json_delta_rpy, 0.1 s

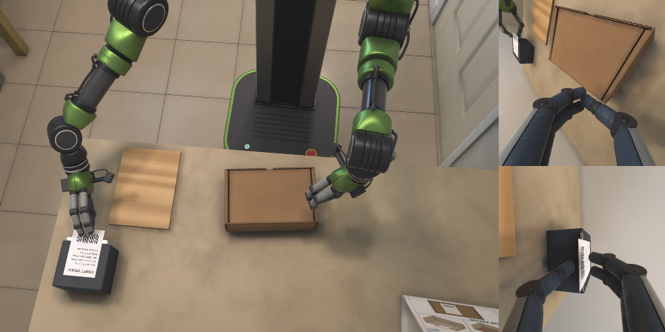R 719 -433 79, 92 33 -21, 19 7 98, 20, tips 0 -19 146, 12 18 146, -12 19 146. L 602 101 149, 29 -57 -77, -34 69 -64, 0, tips 0 7 145, 12 -2 146, -12 -2 146. Base. Camera 947 14 1193, -37 -7 -93, -13 99 -2

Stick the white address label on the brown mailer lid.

{"right": {"grip": 0.10, "thumb": {"thumb_x": 0.0, "thumb_y": 2.2, "thumb_z": 0.0}, "index": {"index_x": 0.0, "index_y": -1.9, "index_z": 0.0}, "middle": {"middle_x": 0.0, "middle_y": -2.4, "middle_z": 0.0}}}
